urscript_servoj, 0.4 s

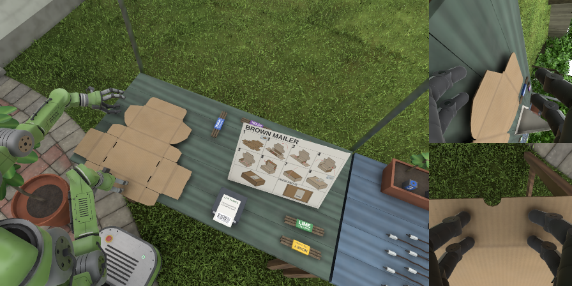R joints -43 -48 77 65 18 -97 -18, 373 4 17, 30 1 -95, -1 100 0, 68, tips 18 -43 147, 18 41 146, -18 43 146, -18 -43 147. L joints 19 22 37 16 86 -69 108, 727 208 72, 64 -61 -46, 34 -32 89, 82, tips 18 49 147, 18 -49 147, -18 -49 146, -18 48 147. Torso joints 787. Base. Camera 201 -523 1079, 45 17 -88, 42 -91 3
servoj([-0.7474, -0.8461, 1.3524, 1.1342, 0.3096, -1.6930, -0.3118]) # right
rq_move(117) # right
set_thumb([0.018, -0.043, 0.147]) # right
set_index([0.018, 0.041, 0.146]) # right
set_middle([-0.018, 0.043, 0.146]) # right
set_ring([-0.018, -0.043, 0.147]) # right
servoj([0.3260, 0.3824, 0.6496, 0.2830, 1.4925, -1.2085, 1.8854]) # left
rq_move(89) # left
set_thumb([0.018, 0.049, 0.147]) # left
set_index([0.018, -0.049, 0.147]) # left
set_middle([-0.018, -0.049, 0.146]) # left
set_ring([-0.018, 0.048, 0.147]) # left
set_torso([0.787])
set_base([0.000, 0.000, 0.0000])

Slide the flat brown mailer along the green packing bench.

servoj([-0.7445, -0.8371, 1.3388, 1.1229, 0.3049, -1.6793, -0.3197]) # right
rq_move(110) # right
set_index([0.018, 0.044, 0.147]) # right
servoj([0.3257, 0.3883, 0.6440, 0.2807, 1.4925, -1.2078, 1.8845]) # left
rq_move(88) # left
set_middle([-0.018, -0.050, 0.147]) # left
set_base([0.000, 0.000, 0.0002])
